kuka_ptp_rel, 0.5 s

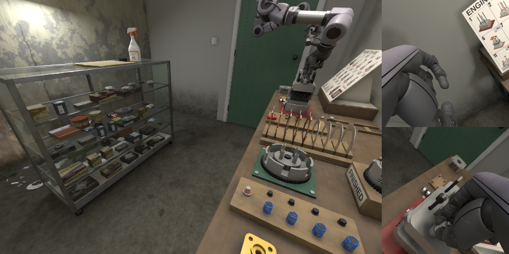R joints 22 20 59 52 -97 -113, 436 -359 1008, 1 -1 -100, -23 97 -1, 1, tips 14 37 124, 21 54 125, 5 53 124, -12 41 58, -27 38 54. L joints -6 15 126 11 -83 9, 431 316 1197, 0 -1 -100, -100 0 0, 10, tips 16 -29 108, 22 -64 110, 5 -44 74, -11 -40 66, -27 -38 59. Torso joints 772. Base. Camera 360 -1369 1143, -45 76 -46, 86 51 1

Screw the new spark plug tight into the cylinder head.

R: PTP_REL {A1 -22.77, A2 2.39, A3 27.33, A4 -5.71, A5 37.38, A6 63.85}
R: GRIP(0.0)
R: SET_index({index_x -0.1, index_y 1.0, index_z 0.1})
R: SET_middle({middle_x 0.0, middle_y -1.1, middle_z 0.4})
R: SET_ring({ring_x -0.2, ring_y 1.7, ring_z -2.2})
R: SET_little({little_x -0.2, little_y 1.2, little_z -1.9})
L: GRIP(9.9)
